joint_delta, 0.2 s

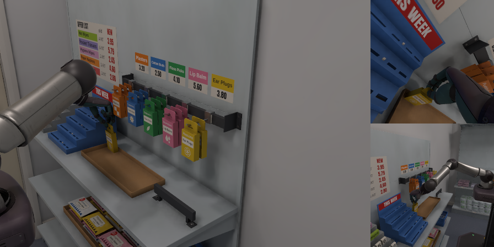R joints -24 73 60 65 -112 84 90, 584 422 119, 21 -26 -94, 97 -4 22, 0, tips 15 42 124, 24 54 126, 6 55 125, -10 40 63, -21 39 57. Torso joints 681. Base. Camera -1 -759 642, 60 71 -37, 77 -64 1

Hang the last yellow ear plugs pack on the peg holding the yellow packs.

R505483518527504524506500t501512496i499494498m500494497r500500498l501501497 T499
